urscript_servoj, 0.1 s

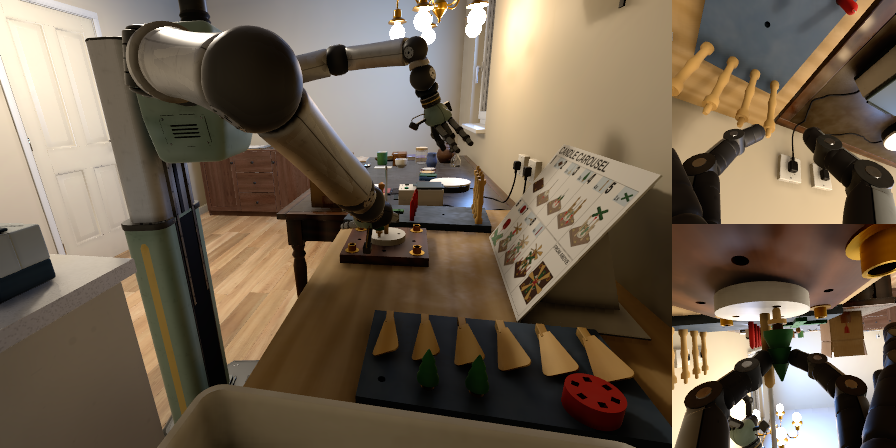R joints 80 53 -122 115 3 9 -29, 461 -23 97, 18 88 -44, -98 20 1, 13, tips 0 -19 145, 23 91 138, 0 11 147, -23 91 138. L joints 106 35 -105 78 -74 -6 57, 716 273 241, 39 10 -92, -25 97 0, 34, tips 0 27 145, 23 -103 129, 0 -25 147, -23 -103 129. Torso joints 746. Base. Camera 389 -868 371, -4 95 -32, 100 3 -5
servoj([1.3895, 0.9312, -2.1325, 2.0054, 0.0517, 0.1540, -0.5077]) # right
rq_move(230) # right
set_thumb([0.000, -0.019, 0.145]) # right
set_index([0.023, 0.091, 0.138]) # right
set_middle([0.000, 0.011, 0.147]) # right
set_ring([-0.023, 0.091, 0.138]) # right
servoj([1.8497, 0.6090, -1.8327, 1.3593, -1.2895, -0.1048, 0.9980]) # left
rq_move(185) # left
set_thumb([0.000, 0.027, 0.145]) # left
set_index([0.023, -0.103, 0.129]) # left
set_middle([0.000, -0.025, 0.147]) # left
set_ring([-0.023, -0.103, 0.129]) # left
set_torso([0.746])
set_base([0.000, 0.000, 0.0000])

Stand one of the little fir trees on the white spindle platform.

servoj([1.3835, 0.9286, -2.1329, 2.0012, 0.0552, 0.1545, -0.5113]) # right
rq_move(255) # right
set_thumb([0.000, -0.015, 0.144]) # right
set_index([0.023, 0.092, 0.137]) # right
set_middle([0.000, 0.006, 0.144]) # right
set_ring([-0.023, 0.090, 0.139]) # right
rq_move(184) # left
set_thumb([0.000, 0.028, 0.145]) # left
set_middle([0.000, -0.025, 0.146]) # left
set_base([0.000, 0.000, -0.0003])
